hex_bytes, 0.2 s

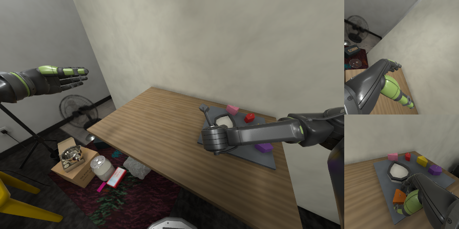R 179 414 363, -18 82 54, 95 -1 32, 30, tips 15 16 124, 15 78 125, 6 43 75, -10 40 66, -21 39 60. L -300 128 389, 78 9 62, 62 -23 -75, 96, tips 15 12 123, 21 -106 124, 4 -106 125, -13 -107 122, -28 -104 102. Base. Camera 456, -1 63 77, 100 1 0

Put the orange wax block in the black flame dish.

7D38028527FE80A803BEC8008008008007F1800800800800800800800800800800800800800800800800000800800800800800800800800800800800800800800800800800800
